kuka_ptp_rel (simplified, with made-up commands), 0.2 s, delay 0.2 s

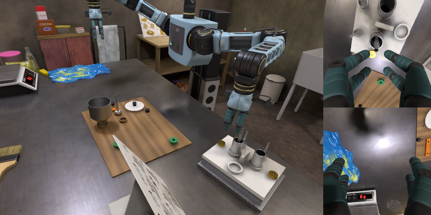R joints 124 30 -107 74 -62 99 132, 525 -169 334, 0 0 -100, 0 100 0, 112, tips 19 -66 131, 19 66 131, -19 66 131, -19 -66 131. L joints 76 133 -80 105 -82 89 10, 159 627 183, -2 2 -100, 79 61 -1, 24, tips 18 20 131, 19 -21 131, -19 -20 131, -19 20 131. Torso joints 677. Base. Camera 587 1038 578, -31 -79 -53, -94 34 4

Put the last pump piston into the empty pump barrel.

R: PTP_REL {A1 0.04, A2 0.07, A3 0.01, A4 0.15, A5 0.00, A6 -0.03, A7 0.08}
L: PTP_REL {A1 -0.02, A2 -3.31, A3 1.46, A4 5.95, A5 -0.02, A6 0.27, A7 9.30}
L: GRIP(24.0)
